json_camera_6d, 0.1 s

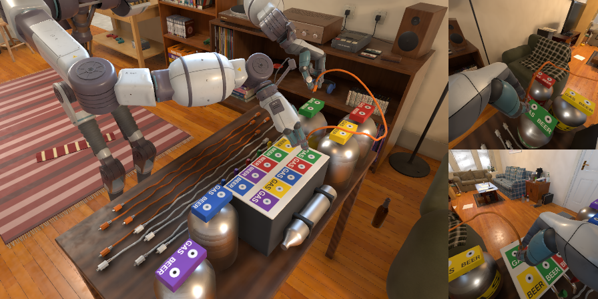R 234 -22 906, 54 64 54, 2 63 -78, 2, tips 25 43 153, 24 73 155, 9 56 78. L 329 -240 1095, 16 98 11, -94 18 -27, 3, tips 24 -39 154, 25 -70 156, 9 -56 78. Base. Camera 781, -1 -78 -63
{"right": {"position": [0.234, -0.022, 0.906], "rotation": [0.840, -0.433, -0.327, 0.023, 0.631, -0.776], "gripper": 0.002, "thumb": [0.025, 0.043, 0.153], "index": [0.024, 0.073, 0.155], "middle": [0.009, 0.056, 0.078]}, "left": {"position": [0.329, -0.240, 1.095], "rotation": [0.289, 0.059, -0.956, -0.944, 0.183, -0.274], "gripper": 0.003, "thumb": [0.024, -0.039, 0.154], "index": [0.025, -0.070, 0.156], "middle": [0.009, -0.056, 0.078]}, "base": [0.000, 0.000, 0.000]}

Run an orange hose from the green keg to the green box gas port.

{"right": {"position": [0.234, -0.023, 0.906], "rotation": [0.840, -0.433, -0.326, 0.023, 0.630, -0.776], "gripper": 0.001, "thumb": [0.027, 0.059, 0.149], "index": [0.026, 0.058, 0.150], "middle": [0.009, 0.056, 0.078]}, "left": {"position": [0.329, -0.240, 1.095], "rotation": [0.289, 0.059, -0.956, -0.944, 0.183, -0.274], "gripper": 0.000, "thumb": [0.026, -0.055, 0.149], "index": [0.027, -0.053, 0.150], "middle": [0.009, -0.056, 0.078]}, "base": [0.000, 0.000, 0.000]}
